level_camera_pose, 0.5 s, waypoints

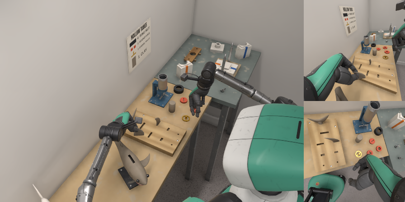R 192 921 876, 1 80 -60, -26 58 77, 16, tips 15 25 124, 15 68 125, 6 44 74, -10 41 66, -21 39 60. L -73 889 764, 42 87 25, 22 17 -96, 0, tips 15 -38 124, 16 -53 126, 6 -45 63, -10 -43 56, -22 -41 51. Base. Camera 1056, 0 69 72, 100 1 0
R548730469501580440474558577016t500500500i500500500m500500500r500500500l500500500 L482722441542587525522517404000t500500500i500500500m500500500r500500500l500500500 B500500500

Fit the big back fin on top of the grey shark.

R548730469501580440474558577015i500499500r500500499 L481715427544589492461511408000t501486496i502514495m500501501
